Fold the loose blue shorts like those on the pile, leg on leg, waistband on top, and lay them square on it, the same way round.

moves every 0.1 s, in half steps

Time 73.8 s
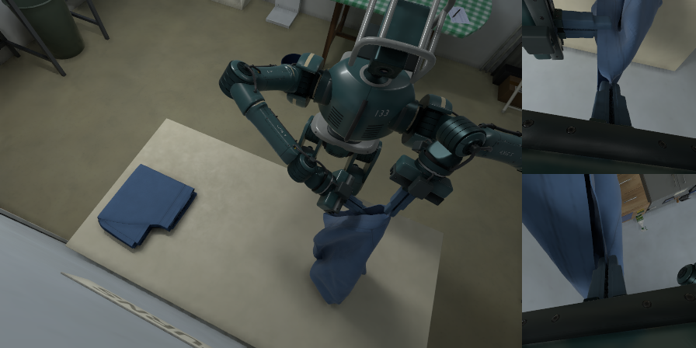C562 R581678317583537459549487586002e491643399 L582652308468587462586509449003e669633336

R500500500
hold
hold
hold
hold
hold
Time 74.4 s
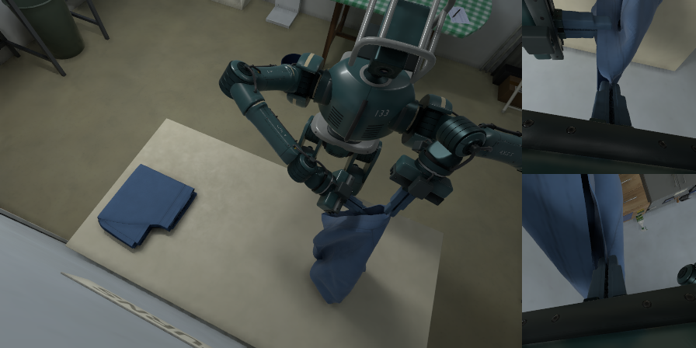C562 R581678317583537459549487586002e491643399 L582652308468587462586509449003e669633336

L500500500500500500510
L500500500500500500508
hold
hold
L501500502500500500511
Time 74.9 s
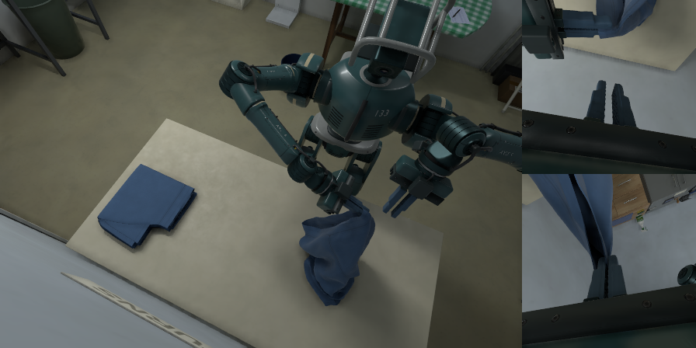C562 R581678317583537459549487586002e491643399 L582652308468587462586510449011e669633336

hold
hold
hold
hold
hold
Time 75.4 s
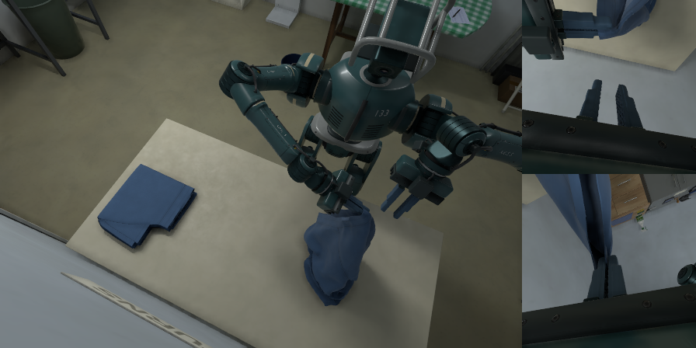C562 R581678317583537459549487586002e491643399 L582652308468587462586510449022e669633336

hold
R497496500500502497500 L506496498500500500503
R493494497502506496500 L510494498500500500505
R489490498504510495500 L516490499
R486488498503512493500 L520488498502500499505
